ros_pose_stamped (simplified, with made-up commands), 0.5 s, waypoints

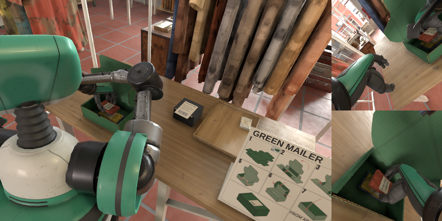R 528 27 75, -9 -27 -96, 91 -41 3, 53, tips 14 12 124, 24 79 126, 7 80 125, -10 43 56, -22 42 51. L 563 284 139, 11 -7 -99, -83 55 -13, 59, tips 14 -9 124, 24 -84 125, 6 -84 125, -9 -40 66, -22 -39 60. Base. Camera -175 -291 714, 75 3 -66, 11 -99 7
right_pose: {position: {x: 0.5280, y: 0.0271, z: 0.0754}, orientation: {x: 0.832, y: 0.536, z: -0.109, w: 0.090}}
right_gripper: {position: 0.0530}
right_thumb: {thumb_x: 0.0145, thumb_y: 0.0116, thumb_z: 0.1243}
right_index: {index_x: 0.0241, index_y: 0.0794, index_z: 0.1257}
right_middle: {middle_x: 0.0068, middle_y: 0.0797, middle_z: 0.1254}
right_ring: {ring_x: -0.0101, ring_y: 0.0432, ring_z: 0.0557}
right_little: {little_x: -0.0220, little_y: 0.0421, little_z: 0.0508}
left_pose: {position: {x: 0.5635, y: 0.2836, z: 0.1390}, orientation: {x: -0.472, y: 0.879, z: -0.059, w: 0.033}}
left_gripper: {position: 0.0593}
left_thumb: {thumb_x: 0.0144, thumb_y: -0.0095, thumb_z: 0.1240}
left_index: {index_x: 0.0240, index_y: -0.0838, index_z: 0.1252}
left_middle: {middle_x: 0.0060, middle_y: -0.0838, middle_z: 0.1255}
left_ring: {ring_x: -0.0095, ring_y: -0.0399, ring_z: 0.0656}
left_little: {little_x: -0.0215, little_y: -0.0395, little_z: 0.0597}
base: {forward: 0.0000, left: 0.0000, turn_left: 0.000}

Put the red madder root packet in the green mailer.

right_pose: {position: {x: 0.5286, y: 0.0252, z: 0.0457}, orientation: {x: 0.833, y: 0.536, z: -0.106, w: 0.093}}
right_gripper: {position: 0.0553}
right_thumb: {thumb_x: 0.0145, thumb_y: 0.0105, thumb_z: 0.1243}
right_index: {index_x: 0.0240, index_y: 0.0804, index_z: 0.1256}
right_middle: {middle_x: 0.0069, middle_y: 0.0806, middle_z: 0.1253}
right_ring: {ring_x: -0.0102, ring_y: 0.0435, ring_z: 0.0555}
right_little: {little_x: -0.0216, little_y: 0.0421, little_z: 0.0508}
left_pose: {position: {x: 0.5631, y: 0.2831, z: 0.1395}, orientation: {x: -0.472, y: 0.879, z: -0.059, w: 0.034}}
left_gripper: {position: 0.0598}
left_thumb: {thumb_x: 0.0144, thumb_y: -0.0093, thumb_z: 0.1240}
left_index: {index_x: 0.0239, index_y: -0.0831, index_z: 0.1253}
left_little: {little_x: -0.0214, little_y: -0.0395, little_z: 0.0598}
base: {forward: 0.0000, left: -0.0001, turn_left: 0.000}
